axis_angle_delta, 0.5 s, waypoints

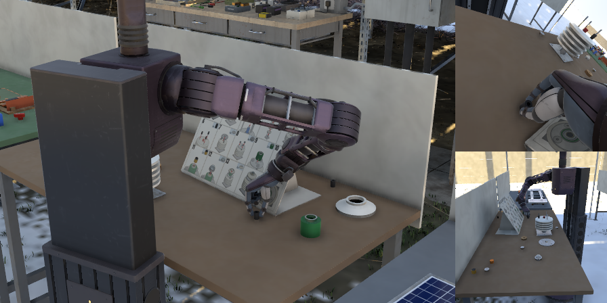R 321 -169 20, -10 -3 -99, -26 97 0, 4, tips 13 28 105, 13 52 106, 6 37 62, -8 34 55, -18 33 50. Base. Camera -1042 -858 791, 81 46 -36, 49 -87 -1

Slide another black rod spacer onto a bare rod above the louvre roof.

position: 0.0 0.0 0.9; gripper: 0.0; thumb: 0.0 0.8 -0.3; index: 0.1 -0.8 -0.3; middle: 0.0 0.0 -0.5; ring: 0.0 0.0 -0.4; little: 0.1 0.0 -0.4
base: 0.0 0.0 0.0
